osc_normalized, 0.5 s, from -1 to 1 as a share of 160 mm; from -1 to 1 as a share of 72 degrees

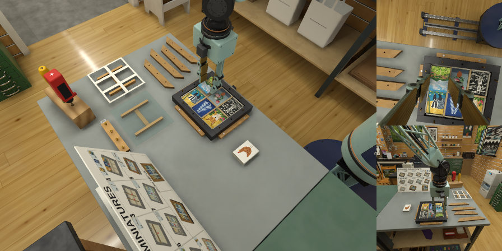R 527 -633 877, 0 0 -100, -1 100 0, 54. Base. Camera 976 -209 1583, -32 -39 -86, -78 62 1

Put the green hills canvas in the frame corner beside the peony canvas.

[-0.001, 0.001, 0.004, 0.000, -0.005, -0.001, 0.22, 0.000, 0.000, 0.000]
